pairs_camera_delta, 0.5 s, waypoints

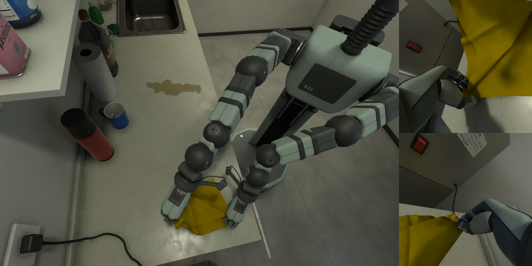R -70 236 555, -17 63 76, -50 60 -62, 0, tips 11 33 105, 15 43 106, 3 41 106, -10 38 102. L 105 291 696, -9 54 84, 45 -73 52, 27, tips 13 -19 104, 18 -58 105, 4 -59 105, -10 -59 102. Camera 755, 7 -49 -87

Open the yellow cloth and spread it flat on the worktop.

R: position x=+0 y=+0 z=+0 grip=+1 thumb thumb_x=+3 thumb_y=+18 thumb_z=-7 index index_x=+1 index_y=-12 index_z=-5 middle middle_x=+0 middle_y=-4 middle_z=-2 ring ring_x=+0 ring_y=+0 ring_z=+0 | L: position x=+0 y=+0 z=+0 grip=-15 thumb thumb_x=+0 thumb_y=-7 thumb_z=+0 index index_x=+0 index_y=+11 index_z=+0 middle middle_x=+0 middle_y=+8 middle_z=+0 ring ring_x=+0 ring_y=+10 ring_z=+0
